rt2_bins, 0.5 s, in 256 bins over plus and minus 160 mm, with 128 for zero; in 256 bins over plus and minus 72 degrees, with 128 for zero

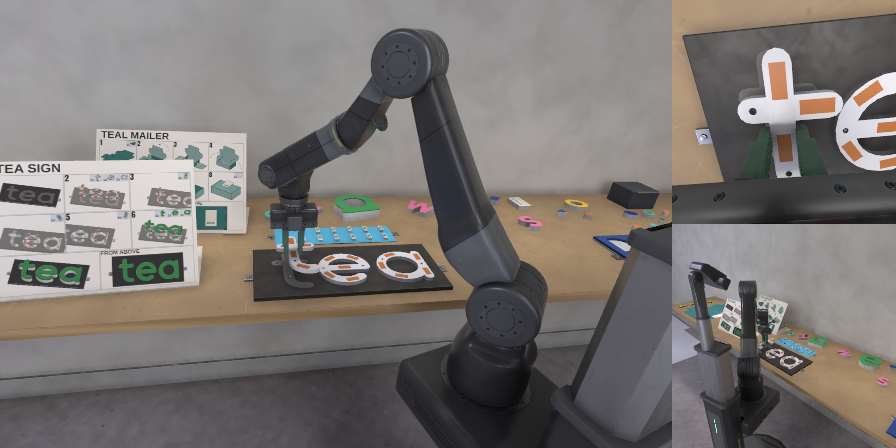R 516 223 66, -1 -1 -100, -26 -96 1, 23. Base. Camera -324 547 586, 80 -42 -44, -43 -90 6

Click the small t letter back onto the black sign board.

0 131 136 106 128 128 128 255 128 128 128
